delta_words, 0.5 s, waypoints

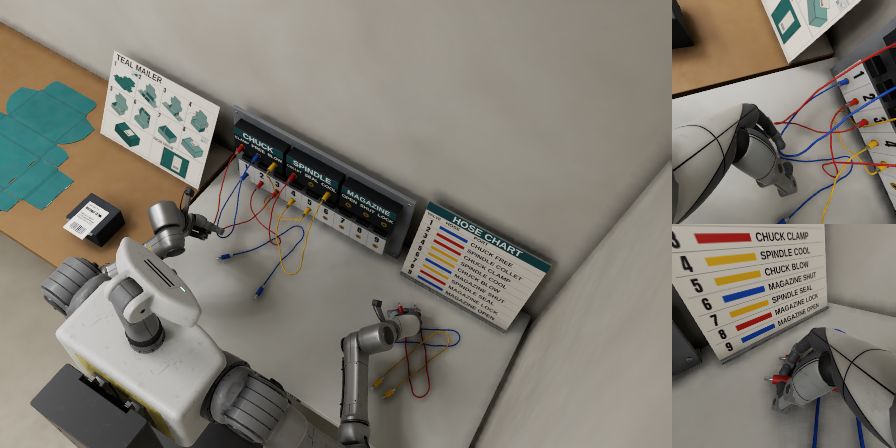R 332 1708 797, -5 77 64, 100 1 6, 0, tips 18 38 122, 21 61 123, 7 47 69, -11 45 62. L -215 1586 979, 84 55 4, 48 -70 -52, 12, tips 16 -31 122, 18 -71 123, 7 -47 80, -11 -44 71. Base. Camera 1715, 7 84 54, 100 -8 0

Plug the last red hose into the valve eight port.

R right 6 up 95 near 21 tipaway 1 tipleft 11 close 1t501511496i500489495m500501498r500502499 L right 0t500500500i499500500m500500500r500500500 B500500500
